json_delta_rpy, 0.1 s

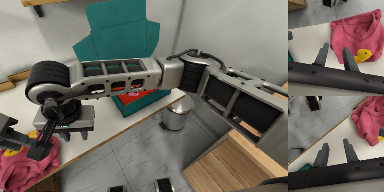R 283 165 897, -1 21 -98, -3 98 21, 35. L 278 307 897, 1 -21 -98, -4 98 -21, 35. Base. Head -8 50. Camera 115 -11 1247, 64 -9 -77, -14 -99 0

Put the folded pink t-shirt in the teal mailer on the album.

{"base": {"forward": 7.4, "left": 0.3, "turn_left": 2.2}}
